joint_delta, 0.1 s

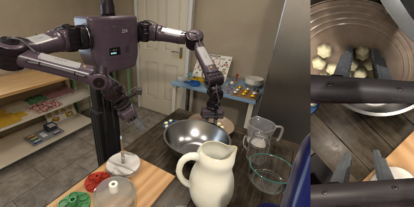R joints 89 64 -112 123 -38 -9 -99, 436 -122 154, 26 46 -85, 87 -50 0, 35. L joints 85 31 -122 65 -56 10 -96, 561 266 25, 0 0 -100, -71 -71 0, 30. Torso joints 908. Base. Camera 1023 -602 618, -65 63 -43, 70 72 0

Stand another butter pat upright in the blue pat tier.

R500500500499500501500500 L498496500494500502499497 B500500500
